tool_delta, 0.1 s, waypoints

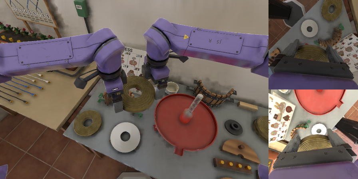R 74 395 325, 1 100 1, 35 0 -94, 94. L -72 394 270, -1 100 -1, -34 0 94, 94. Base. Head 0 52. Camera 756, 0 79 62, 100 0 0

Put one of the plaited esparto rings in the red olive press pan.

R494501499499499501500 L497500498499499500500 B500500497 E500499
